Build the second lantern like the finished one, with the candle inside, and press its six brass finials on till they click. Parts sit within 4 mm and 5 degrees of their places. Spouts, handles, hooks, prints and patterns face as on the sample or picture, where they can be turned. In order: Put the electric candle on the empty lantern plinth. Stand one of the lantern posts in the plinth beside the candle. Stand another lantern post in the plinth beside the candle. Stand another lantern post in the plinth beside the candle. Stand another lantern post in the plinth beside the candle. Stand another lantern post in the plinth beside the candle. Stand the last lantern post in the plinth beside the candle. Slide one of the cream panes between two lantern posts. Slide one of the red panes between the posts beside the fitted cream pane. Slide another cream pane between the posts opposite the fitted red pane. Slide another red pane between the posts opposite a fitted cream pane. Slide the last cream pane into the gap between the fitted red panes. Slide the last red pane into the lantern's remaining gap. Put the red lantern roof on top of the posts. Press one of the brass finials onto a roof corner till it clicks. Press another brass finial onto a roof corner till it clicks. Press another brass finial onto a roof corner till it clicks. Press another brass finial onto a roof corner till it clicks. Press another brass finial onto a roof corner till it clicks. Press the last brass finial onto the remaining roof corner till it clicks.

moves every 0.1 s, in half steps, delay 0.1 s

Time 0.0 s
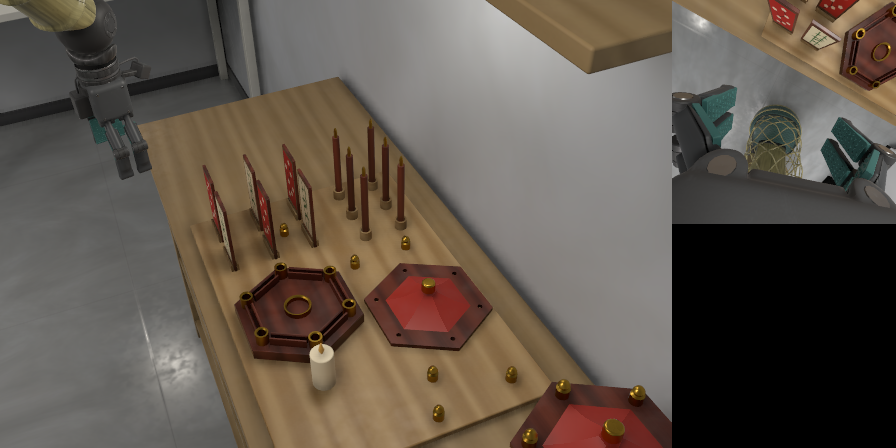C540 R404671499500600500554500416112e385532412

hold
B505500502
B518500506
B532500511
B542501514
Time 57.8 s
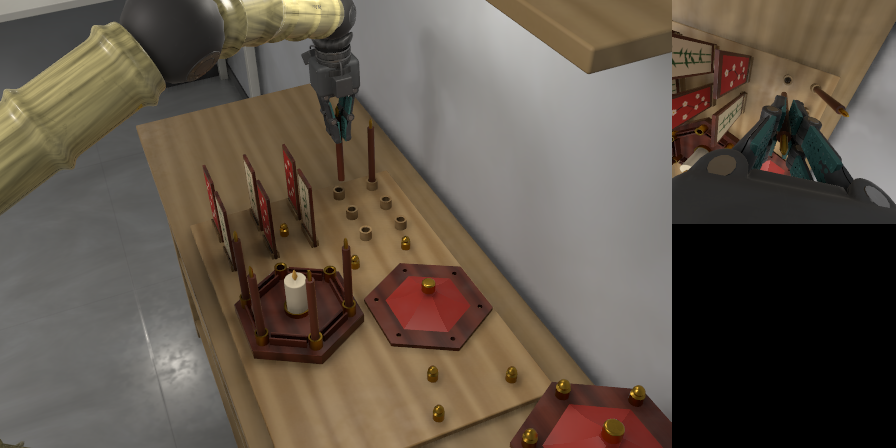C540 R492692545501600499592499538008e452589441

R506478401
R497486397
R482490398
R470490402
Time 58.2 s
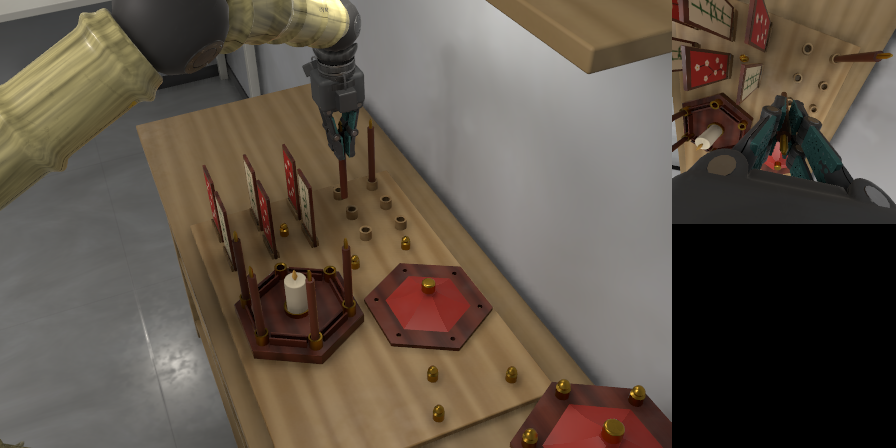C540 R492688523501600500592499538008e456576422

R455490408e499448420
R444490415499500502500
R433496422
R425498431
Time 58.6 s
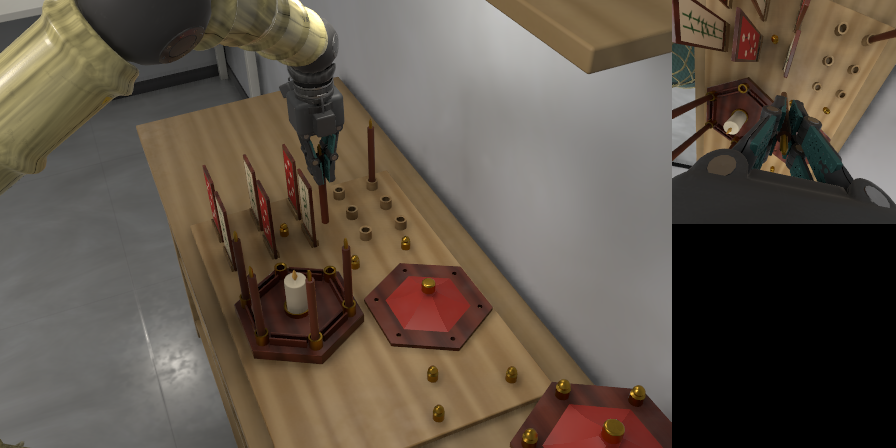C540 R480687504501600500592499538008e454564406

R423506442e483462462
R427514454
R446526470
R465530484
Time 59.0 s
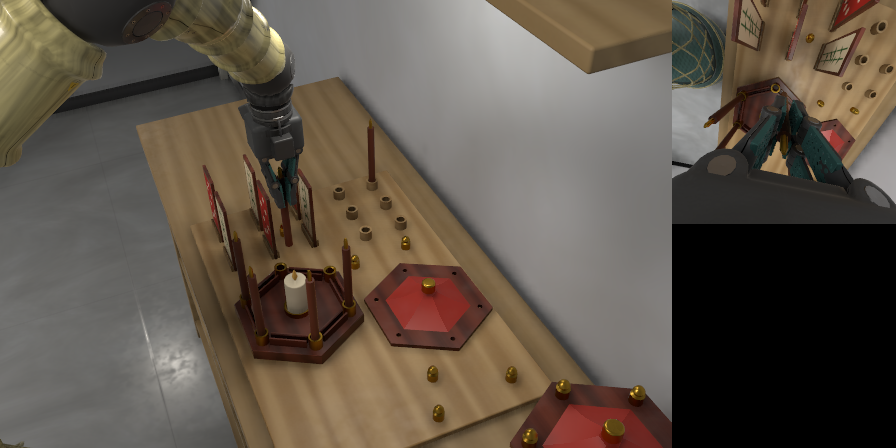C540 R466690493501600500593499538008e451557400

R483528494
R494522499
R500512500
hold
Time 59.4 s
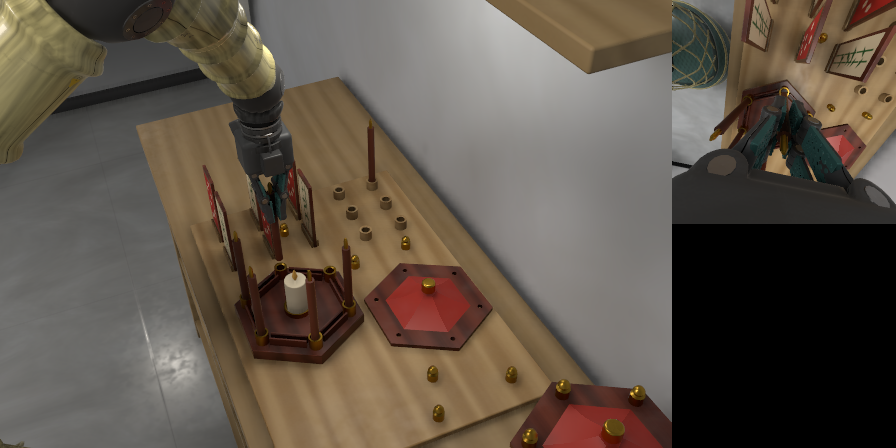C540 R464695492500600499593500538008e451558402

hold
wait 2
R499506502
R497510501
R498514499
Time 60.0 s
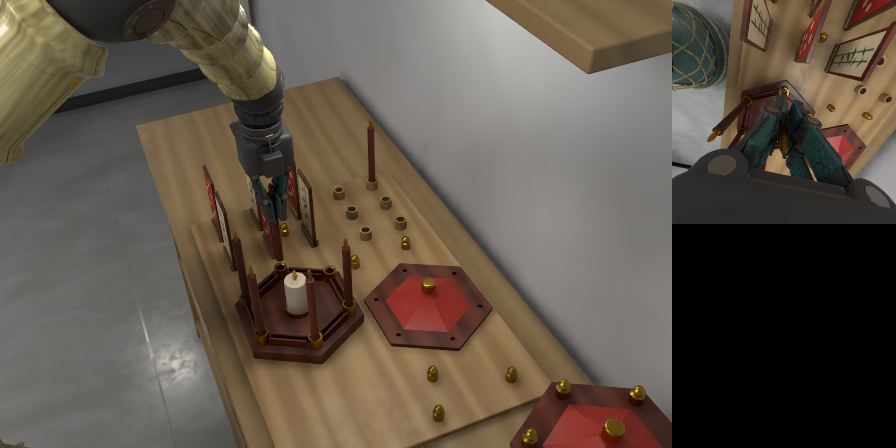C540 R464695492500600499593500538008e451559403

R500518500
R500522500
R500524500
R500524500
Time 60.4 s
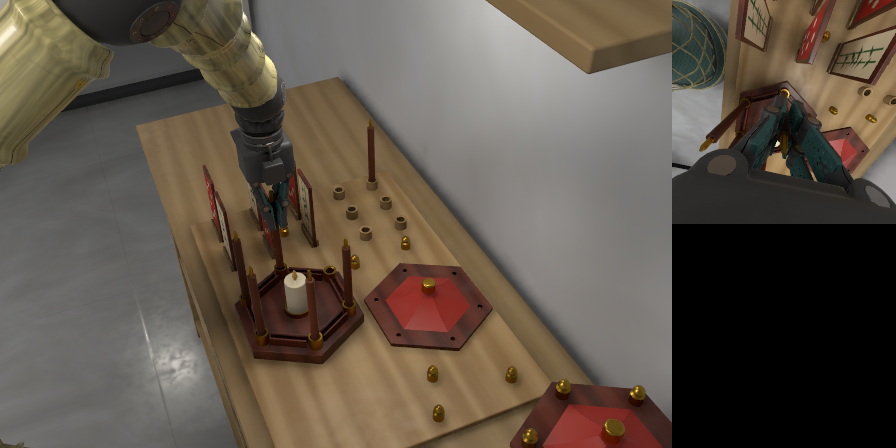C540 R464700492500600499593500538008e452561405

R500524500e510516506
R500526500
R500526500
R500518500
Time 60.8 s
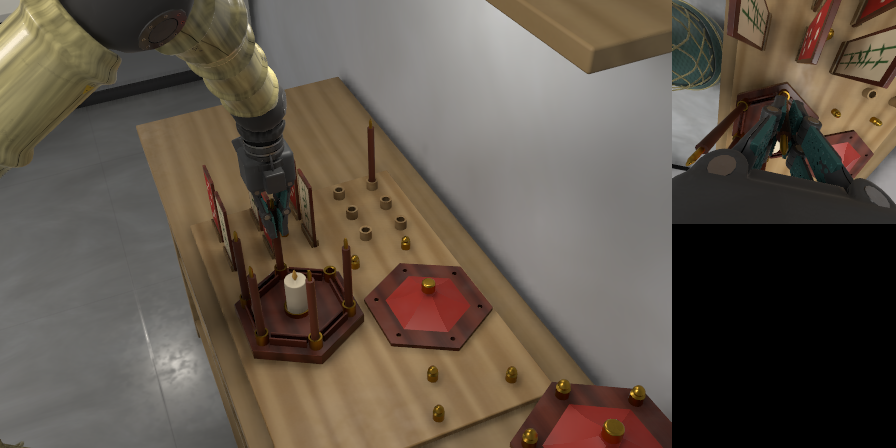C540 R464704492500600499593500538008e454564406

R500510500
hold
R500510500
hold
hold
